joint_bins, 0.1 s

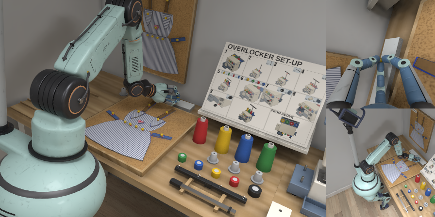R joints -7 47 113 -140 58 -8, 607 -59 39, 80 -45 -39, -33 21 -92, 5, tips 0 -10 146, 9 6 146, -9 6 146. Torso joints 262. Base. Camera -524 -574 668, 78 40 -49, 50 -86 9

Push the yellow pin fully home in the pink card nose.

127 132 125 128 133 128 0 128 128 128 128 128 128 128 128 128 128 128 128 128
